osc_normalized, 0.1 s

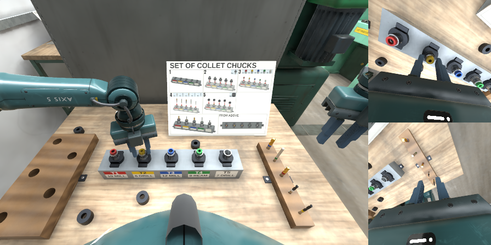R 345 -348 226, -5 2 -100, -31 -95 -1, 30. L 396 132 109, -2 0 -100, 29 -96 0, 31. Base. Head 0 44. Camera 111 0 507, 72 0 -69, 0 -100 0

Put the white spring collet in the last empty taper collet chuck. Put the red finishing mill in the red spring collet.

[0.017, 0.051, -0.101, 0.022, 0.077, -0.082, 0.45, 0.000, 0.000, 0.000, 0.000, 0.000, 0.000, 0.44, 0.000, 0.000, 0.000, 0.000, 0.000]
